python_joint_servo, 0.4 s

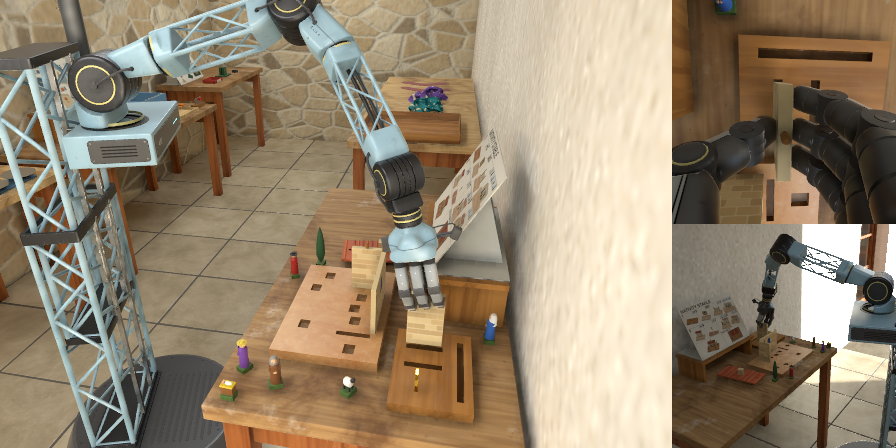R joints 5 69 -41 85 70 35 32, 768 -433 160, 22 -16 -96, -34 -94 8, 6, tips 0 -16 175, 30 13 178, 0 13 178, -30 13 178. Torso joints 748. Camera 484 -1308 789, 9 89 -45, 99 -11 -2
arm.servo_j([0.094, 1.204, -0.715, 1.480, 1.214, 0.614, 0.559])
arm.gripper.move(0.006)
arm.move_thumb(0.000, -0.016, 0.175)
arm.move_index(0.030, 0.013, 0.178)
arm.move_middle(0.000, 0.013, 0.178)
arm.move_ring(-0.030, 0.013, 0.178)
torso.move(0.748)

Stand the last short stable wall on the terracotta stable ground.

arm.servo_j([0.039, 1.067, -0.782, 1.594, 1.154, 0.666, 0.563])
arm.gripper.move(0.000)
arm.move_thumb(0.000, 0.006, 0.164)
arm.move_index(0.030, 0.001, 0.173)
arm.move_middle(0.000, 0.001, 0.173)
arm.move_ring(-0.030, 0.001, 0.173)
